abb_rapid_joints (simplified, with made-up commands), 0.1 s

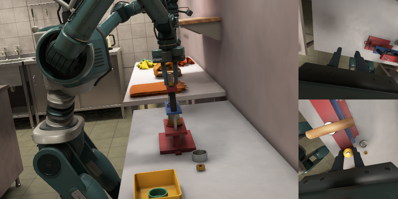R joints 139 16 -134 113 -48 56 168, 383 -76 265, 0 0 -100, 97 -25 0, 26. L joints 134 55 -117 100 -65 96 -140, 434 295 368, 0 0 -100, 0 -100 0, 38. Torso joints 396. Base. Camera 320 -1335 496, -2 97 -22, 99 -1 -11
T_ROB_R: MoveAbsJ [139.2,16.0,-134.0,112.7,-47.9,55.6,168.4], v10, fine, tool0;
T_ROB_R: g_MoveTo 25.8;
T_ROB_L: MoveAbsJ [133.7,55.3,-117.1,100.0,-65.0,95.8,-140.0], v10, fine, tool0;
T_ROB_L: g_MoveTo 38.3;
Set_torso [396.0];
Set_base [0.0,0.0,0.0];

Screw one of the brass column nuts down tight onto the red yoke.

T_ROB_R: MoveAbsJ [139.1,16.0,-134.3,112.4,-47.8,56.1,168.3], v20, fine, tool0;
T_ROB_R: g_MoveTo 0.3;
T_ROB_L: MoveAbsJ [133.7,55.1,-117.1,99.9,-65.0,95.8,-140.0], v10, fine, tool0;
Set_base [0.0,-0.2,0.0];
